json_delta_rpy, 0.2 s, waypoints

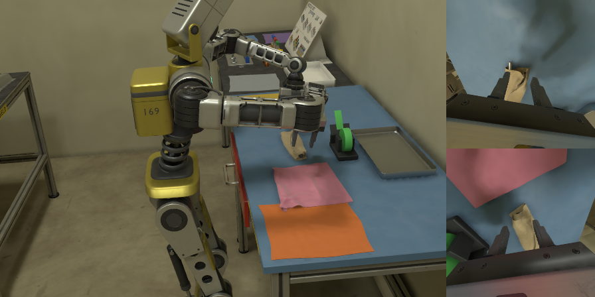R 413 86 937, -12 26 -96, -99 8 14, 50. L 416 289 936, -14 -25 -96, 99 -5 -13, 44. Base. Camera 67 -1479 1713, 4 90 -44, 100 -7 -6

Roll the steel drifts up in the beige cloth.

{"right": {"position": {"x": -5.1, "y": -0.6, "z": 4.8}, "rotation": {"roll": 4.0, "pitch": -4.1, "yaw": 1.9}, "grip": 0.52}, "left": {"position": {"x": -8.5, "y": 7.6, "z": 3.8}, "rotation": {"roll": -4.9, "pitch": -3.5, "yaw": 1.7}, "grip": 0.47}}
